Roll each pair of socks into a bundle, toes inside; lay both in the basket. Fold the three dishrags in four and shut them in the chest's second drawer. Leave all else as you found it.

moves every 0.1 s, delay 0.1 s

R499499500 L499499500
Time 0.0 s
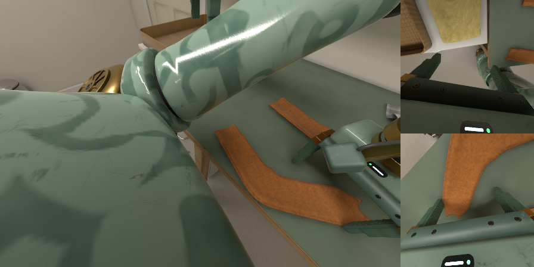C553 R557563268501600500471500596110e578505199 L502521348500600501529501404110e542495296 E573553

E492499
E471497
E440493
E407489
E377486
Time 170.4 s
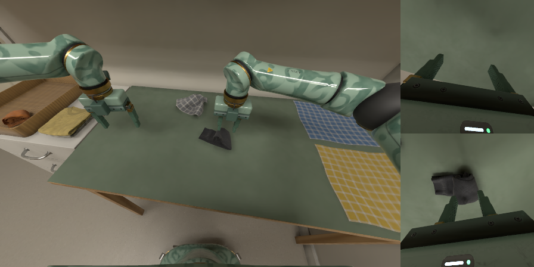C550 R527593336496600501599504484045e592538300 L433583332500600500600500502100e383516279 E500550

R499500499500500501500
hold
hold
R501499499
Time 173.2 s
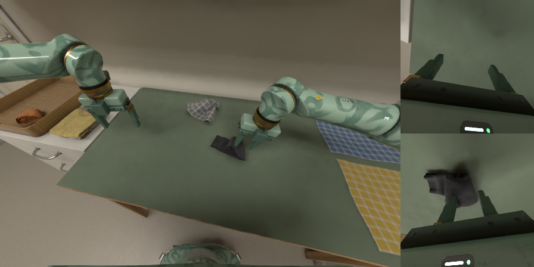C550 R541600322483598503597517483048e614546285 L433582332500600500600500502100e383516280 E500550

R499511500
R499510500500500500497
R499509500
R499509500
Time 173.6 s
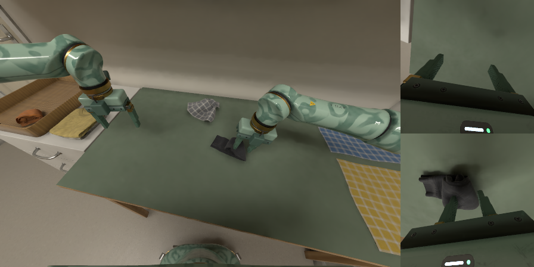C550 R541605322483599503597517483045e613548285 L433582332500600500600500502100e383516280 E500550

R499506499
hold
hold
hold
hold
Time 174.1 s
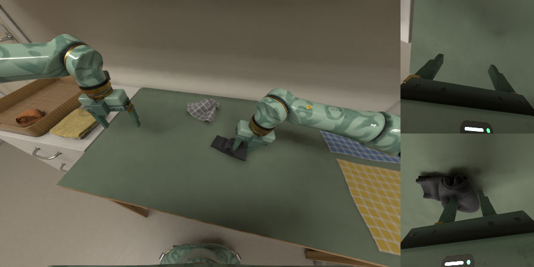C550 R541607322483598503597517483045e613550285 L433583332500600500600500502100e383516280 E500550

R500501500
hold
hold
R500501499
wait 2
R499501500
R499501500500500500493
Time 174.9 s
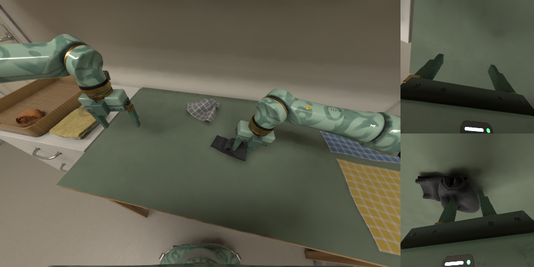C550 R541607322483598503597517483045e613550285 L433583332500600500600500502100e383516280 E500550

R498501500
R498501500500500500488
R498501500
R498501500500500500490
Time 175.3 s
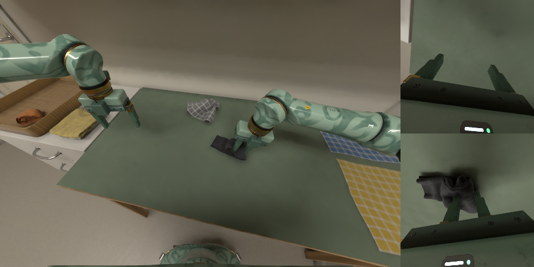C550 R540607322483598503597518483032e612550285 L433583332500600500600500502100e384516280 E500550

R498501500
R498502500499500499492
R498501500
R498501500500500500493
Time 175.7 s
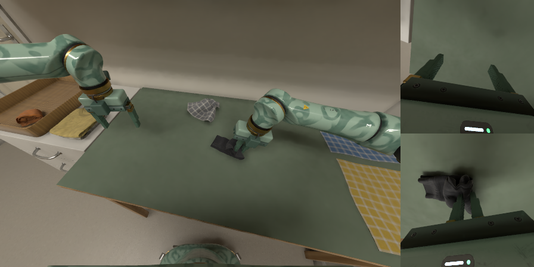C550 R539607322483598503597518483015e611550286 L433582332500600500600500502100e383516280 E500550

R498502500
R498502500
R497502500
R497501500
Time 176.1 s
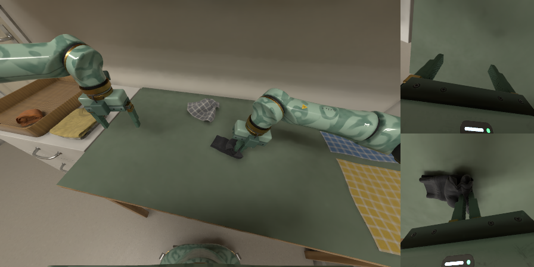C550 R538607323482598503597518483008e611550287 L433582332500600500600500502100e383516280 E500550

hold
hold
hold
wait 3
R498498501499502495500
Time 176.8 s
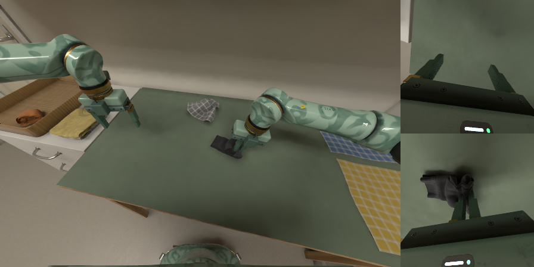C550 R537607323483598503597518483008e610550287 L433582332500600500600500502100e383516280 E500550

R497495502498503490500
R496493503497503488500
R496492503497504488500
R495492503498504488500
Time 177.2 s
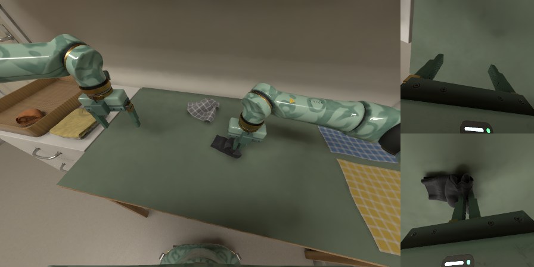C550 R536605323496600500598504479008e605547292 L433583332500600500600500502100e384516280 E500550

R494492502498504490500
R494492502498504491500
R494492502497504491500
R494493502497504490500
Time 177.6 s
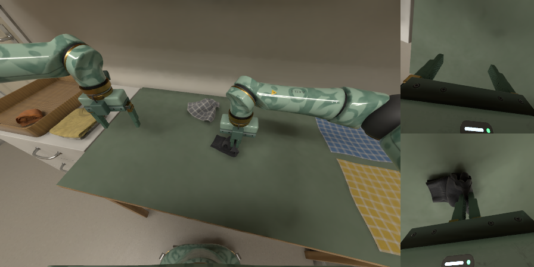C550 R534602325510599497596489473008e596541298 L433582332500600500600500502100e383516280 E500550

R493492503498504490500
R493494503498503491500
R492496504497503492500
R492497504497504492500
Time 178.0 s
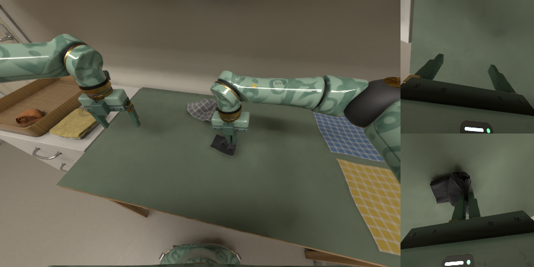C550 R531599326523597492592476469008e586537303 L433582332500600500600500502100e383516280 E500550

R492497504497504492500
R491497504497504492500
R491497504497504492500
R492499504498504492500
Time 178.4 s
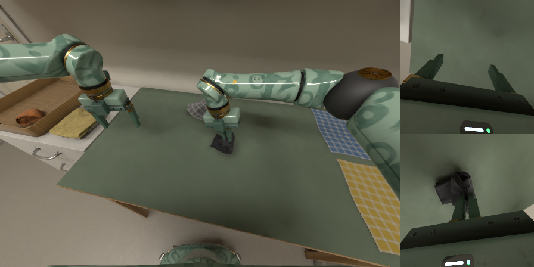C550 R527598328533593486586464465008e574534305 L433582332500600500600500502100e383516280 E500550

R493502504498503493500
R492503504498503494500
R492503504497503495500
R492503504498503494500
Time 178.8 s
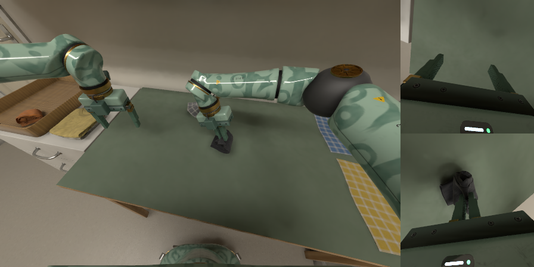C550 R524599330542589480580454462008e564533306 L433582332500600500600500502100e383516280 E500550

R492503504498503494500
R492505504498503495500
R492507503498503497500
R492509503498502497500
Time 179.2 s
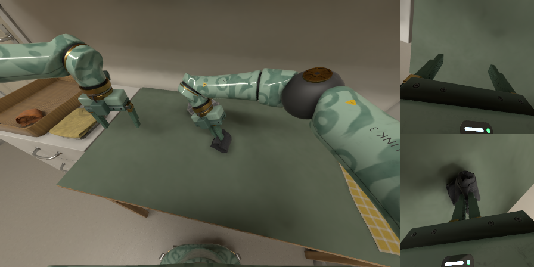C550 R521601332547585475575447461008e553534306 L433583332500600500600500502100e384516280 E500550

R493508503499502497500
R495505502
hold
hold
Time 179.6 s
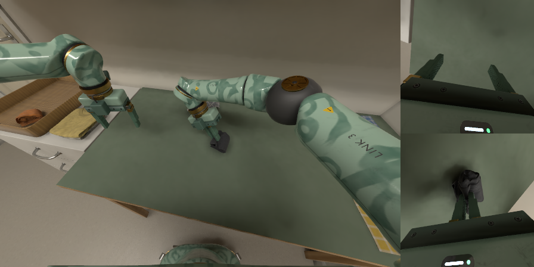C550 R518604333549583473572444460008e545537305 L433583332500600500600500502100e384516280 E500550

hold
hold
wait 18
R497503501501500502500
R494506503501500503497
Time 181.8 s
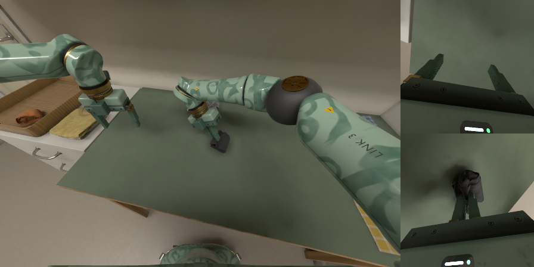C550 R518604333549583473572444460008e545537305 L433583332500600500600500502100e383516280 E500550

R496505502501500503500
R500501499501500501504
R503498498
R503498499500500500505
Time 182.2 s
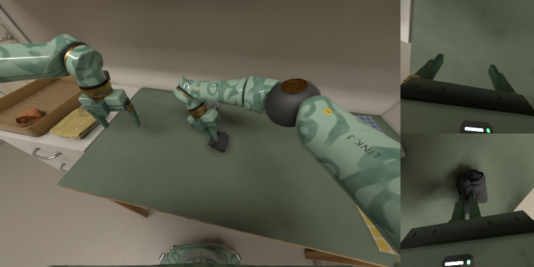C550 R517605334546585474574447459011e546538305 L433583332500600500600500502100e384516280 E500550

R502498498
R502498498500500500506
R503497498
R503498498500500500506
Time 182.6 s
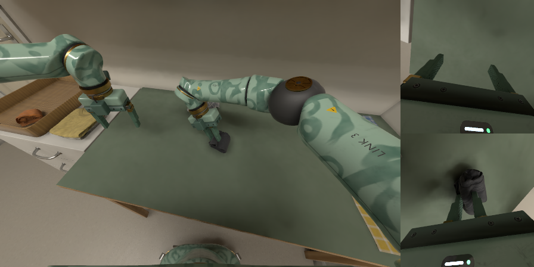C550 R518605333547585474574447459022e547537305 L433583332500600500600500502100e383516279 E500550

R503498498
R502497498
R500494500501500501500
R498491501501500502504
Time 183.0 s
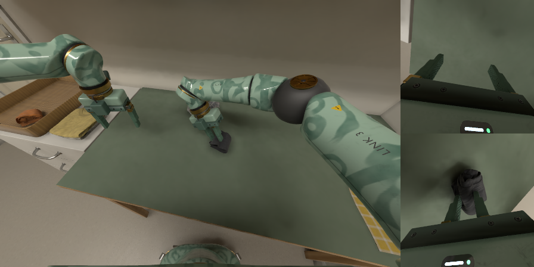C550 R519604333546585474574447459028e549537306 L433583332500600500600500502100e383516279 E500550

R497490502502500503500
R497490501502500503500
R497490501501500503500
R497490501501500504506
